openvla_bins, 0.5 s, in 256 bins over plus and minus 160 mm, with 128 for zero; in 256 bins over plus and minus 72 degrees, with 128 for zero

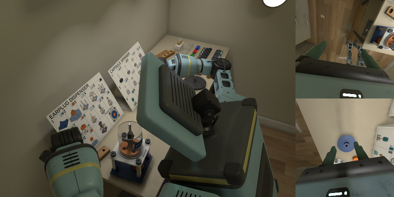R 71 -7 1413, 0 78 63, -95 -19 24, 56. L -203 273 758, 0 77 64, 42 -58 70, 110. Base. Camera 1048, 1 -78 -63

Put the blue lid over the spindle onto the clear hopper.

144 151 196 128 128 128 130 128 128 128 128 128 128 255 128 128 128
